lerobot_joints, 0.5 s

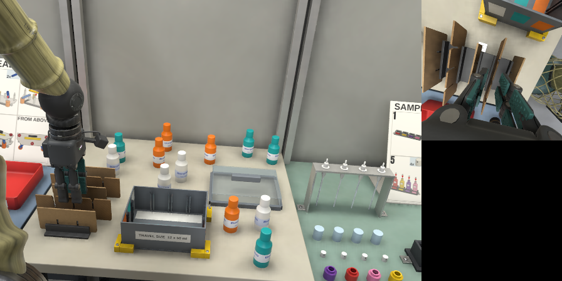R joints 143 -12 -19 122 41 -32 66, 609 -314 84, 0 0 -100, -93 38 0, 26. Torso joints 592. Camera -192 -316 639, 81 -34 -47, -35 -93 7
{"j1.pos": 143.4, "j2.pos": -11.6, "j3.pos": -19.4, "j4.pos": 122.5, "j5.pos": 41.4, "j6.pos": -31.6, "j7.pos": 65.8, "grip.pos": 23, "t1.pos": 592.5}

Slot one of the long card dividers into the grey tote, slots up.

{"j1.pos": 141.5, "j2.pos": -10.3, "j3.pos": -18.3, "j4.pos": 122.5, "j5.pos": 42.4, "j6.pos": -28.9, "j7.pos": 65.0, "grip.pos": 23, "t1.pos": 592.5}
